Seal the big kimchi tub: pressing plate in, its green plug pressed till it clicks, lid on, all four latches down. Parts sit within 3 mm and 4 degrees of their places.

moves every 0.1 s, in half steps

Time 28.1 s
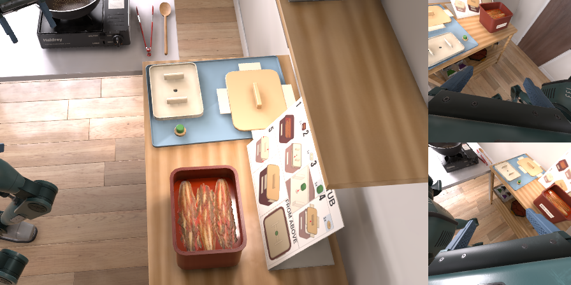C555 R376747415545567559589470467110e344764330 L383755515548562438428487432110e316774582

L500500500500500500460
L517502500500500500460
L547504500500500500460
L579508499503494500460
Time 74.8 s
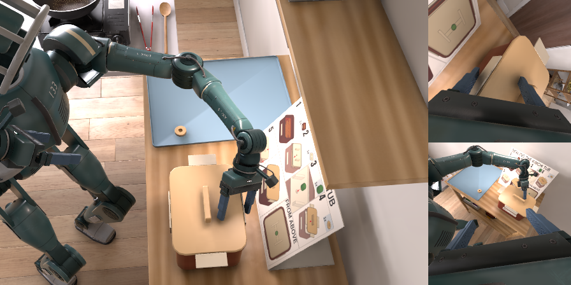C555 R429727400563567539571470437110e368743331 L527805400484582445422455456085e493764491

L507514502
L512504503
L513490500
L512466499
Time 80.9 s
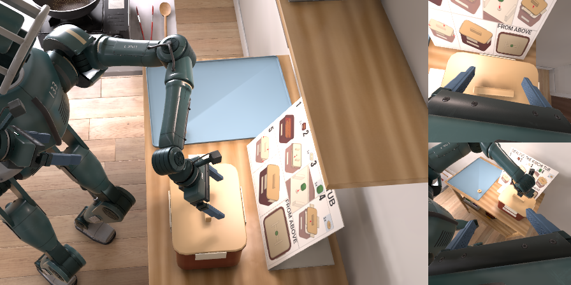C555 R429727399563567540571470437110e368743331 L518789405561580500502498400102e486735479

L484508606455474523500
L484512606458474524500
L486518592464478519500
L492530566474484515500
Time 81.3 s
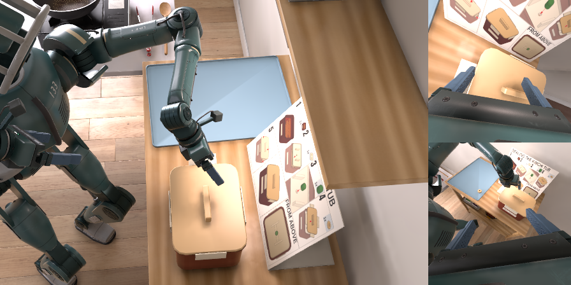C555 R429727400563567540572470437110e368743331 L514792429548586481524467409102e491740511

L495544536484490509500e496524555
L498552511494496505500
L499550498
L499540496
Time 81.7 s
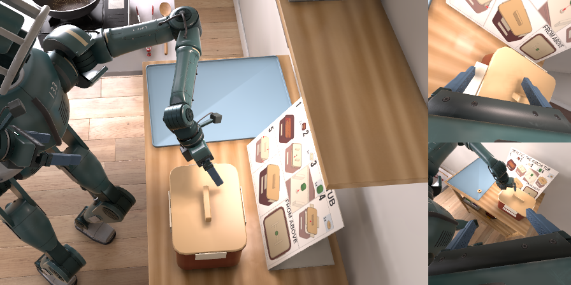C555 R429727399563567540571470437110e368743331 L514802431546586478528463411102e491745518

L501530494
L501526492
L500526490
L501526492
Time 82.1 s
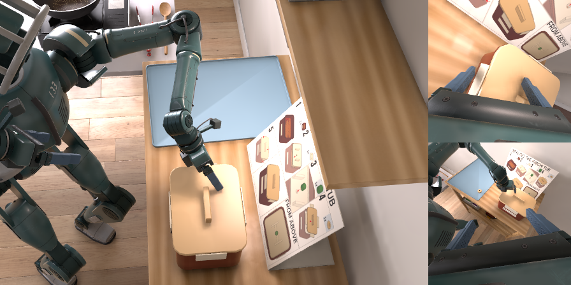C555 R429727400563567539571470437110e368743331 L514805430547586478528462412102e491747516

L500530493
L501530494
hold
hold
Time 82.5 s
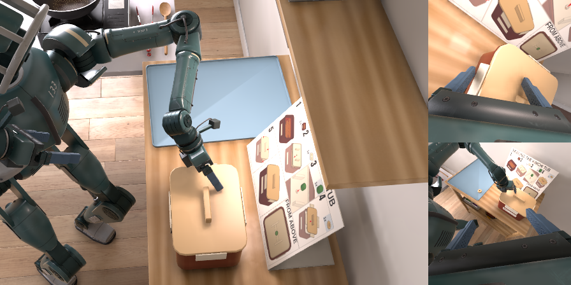C555 R428727400563567539571470437110e368743331 L514806429548584475527459413102e491748516

L501528494509502506476
L500528493
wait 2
L499530496
hold
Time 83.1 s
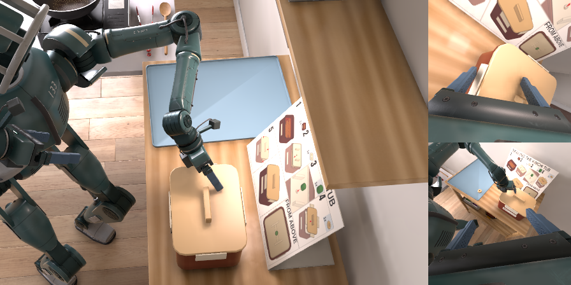C555 R428727400563567539571470437110e368743331 L514806429548584474527458414096e491748516

hold
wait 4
L498522501512502506514
L499512508
L498502514
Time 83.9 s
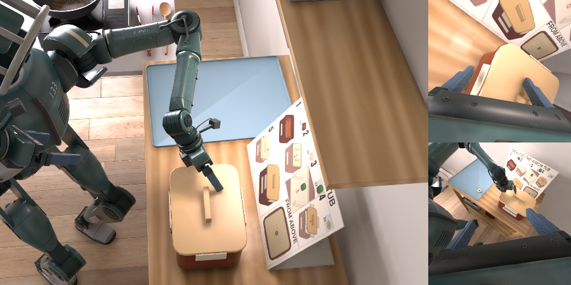C555 R429727400563567539571470437110e368743331 L514806430547585476527460412110e491748517

L501490514
L500476513e496480508
L499460508
L499438506
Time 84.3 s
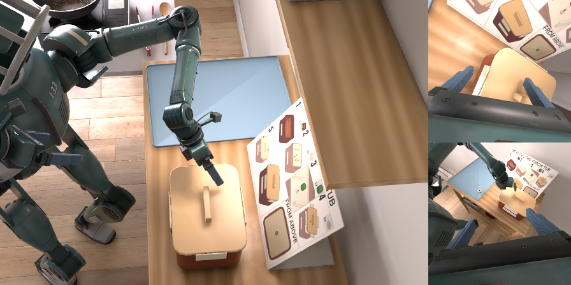C555 R429727400563567539571470437110e368743331 L514799432546586478527463411110e490745518

L497416502
L489398506
L482392509e485452506
L478394511
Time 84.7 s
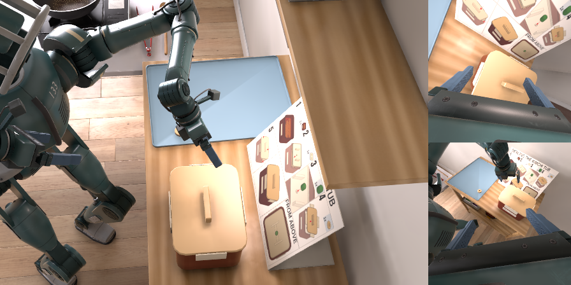C555 R429727400563567539572470437110e368743331 L511776434546586478527463411110e488737520

L477402510
L483424508
L489446506
L494472502
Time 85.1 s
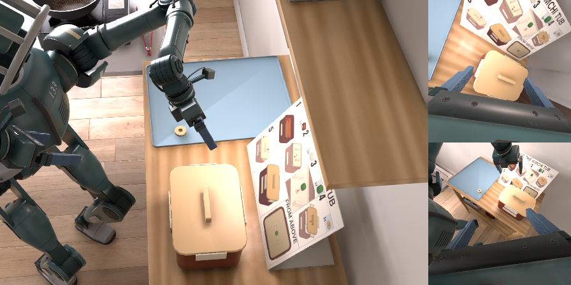C555 R429727400563567539571470437110e368743331 L507761436546586478527463411110e485730521

hold
hold
hold
hold
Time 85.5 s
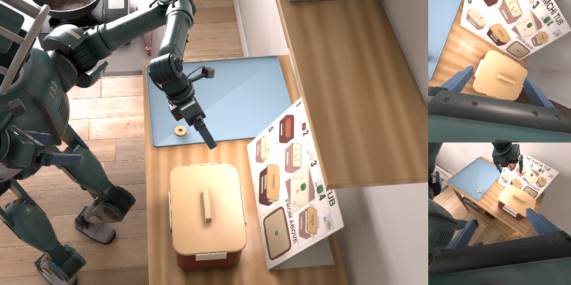C555 R429727400563567539571470437110e368743331 L507761436546586478528463411110e485730521

hold
hold
L502502499
hold
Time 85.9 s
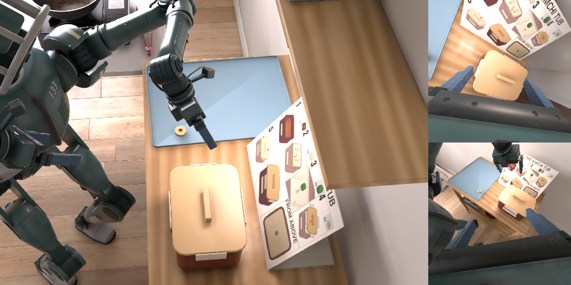C555 R429727400563567539571470437110e368743331 L507761435546586478527463411110e485730520

hold
hold
hold
hold
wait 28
done
